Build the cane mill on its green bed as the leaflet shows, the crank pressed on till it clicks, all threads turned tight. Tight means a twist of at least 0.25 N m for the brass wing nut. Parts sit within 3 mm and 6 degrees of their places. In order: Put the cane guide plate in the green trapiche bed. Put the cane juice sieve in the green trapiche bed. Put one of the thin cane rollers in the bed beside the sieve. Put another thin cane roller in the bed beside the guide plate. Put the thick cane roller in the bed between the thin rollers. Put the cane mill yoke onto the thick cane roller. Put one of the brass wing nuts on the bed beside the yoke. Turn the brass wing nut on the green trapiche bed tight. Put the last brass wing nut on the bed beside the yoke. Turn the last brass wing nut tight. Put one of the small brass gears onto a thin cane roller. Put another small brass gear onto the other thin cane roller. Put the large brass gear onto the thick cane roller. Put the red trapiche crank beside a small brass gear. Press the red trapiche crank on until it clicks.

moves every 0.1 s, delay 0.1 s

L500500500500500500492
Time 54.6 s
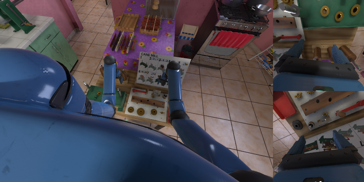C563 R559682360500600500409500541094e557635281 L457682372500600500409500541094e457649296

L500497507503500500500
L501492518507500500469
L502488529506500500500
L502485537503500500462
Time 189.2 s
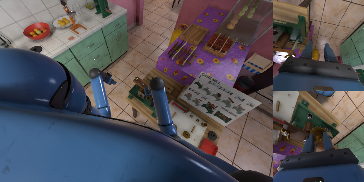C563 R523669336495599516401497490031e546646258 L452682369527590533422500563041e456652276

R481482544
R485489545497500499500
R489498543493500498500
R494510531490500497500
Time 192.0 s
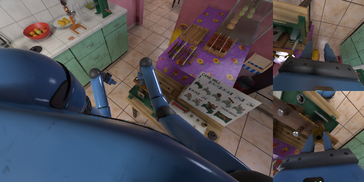C563 R515676360500600500401500489031e538630284 L452682369527590533422500563041e456652276

R500504500
R500504500
R500503500
R500503499
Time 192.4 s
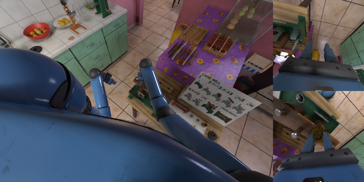C563 R515678360500600500401500489031e538630284 L452682369527590533422500563041e456652276

R500502499
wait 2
R499501499500500500518
hold
R499500499
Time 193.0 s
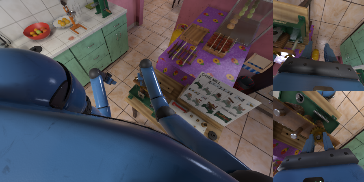C563 R515679361500600500401500489031e538630284 L452682369527590533422500563041e456652276

hold
hold
hold
hold
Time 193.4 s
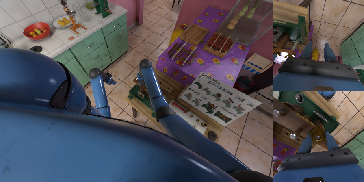C563 R515679360500600500401500489049e538630284 L452682369527590533422500563041e456652276

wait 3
R501499499
hold
R500499500
hold
hold
R500488500
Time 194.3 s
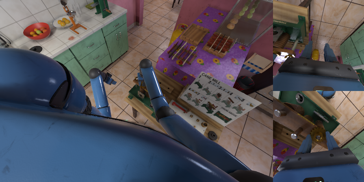C563 R515679360500600500401500489049e538630284 L452682369527590533422500563041e456652276

R501476500501500500500
R505467500506499502500
R512464499510498503500
R527469495511498502500
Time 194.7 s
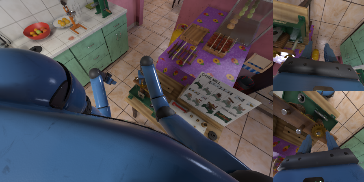C563 R516670360499600504401499489049e539631283 L452682369527590533422500563041e456652276

R541477491510498501500
R547489486508498500500
R549499483506498500500
R549506480503498499500
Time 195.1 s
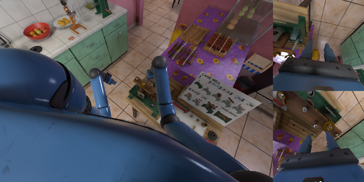C563 R534659356496598521401499485049e549640272 L452682369527590533422500563041e456652276

R547510478501498498500
R544514475501498497500
R543516473500498497500
R542517471498498498500
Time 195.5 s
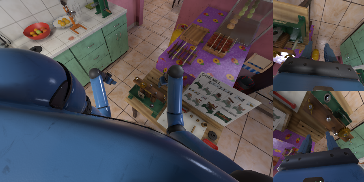C563 R554664345498597523402502482049e556646260 L452682369527590533422500563041e456652276

R540519470497498499500
R537521469496498499500
R536521468496498499500
R534522466495498500500
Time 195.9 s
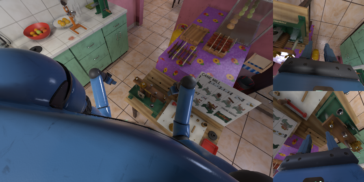C563 R572673332498598519402503478049e559649249 L452682369527590533422500563041e456652276

R532523465495498501500
R531524464496498501500
R530524464498498501500
R527525464500498501500
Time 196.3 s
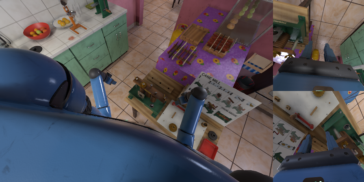C563 R585682318496599513403500475049e560651240 L452682369527590533422500563041e456652276

R526525463501498500500
R524526462501498499500
R522527462502498500500
R521528462502498500500
